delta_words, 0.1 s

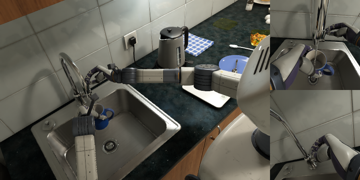R -306 644 736, -87 44 -22, -34 -20 92, 5, tips 15 38 123, 24 57 125, 6 59 125, -10 43 56, -22 42 51. L -255 691 569, 34 78 53, 84 0 -54, 71, tips 15 -1 125, 21 -86 126, 4 -87 126, -13 -83 122, -27 -84 110. Base. Camera 1691, -9 70 71, 99 12 0

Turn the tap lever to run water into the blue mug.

R right 1 near 2 tipaway 0 close 5t503516494i498491497m499488495r500499500l500500500 L right 1 up 2 near 1 close 15t501473500i499521498m501511498r501505499l500499500 B500500500
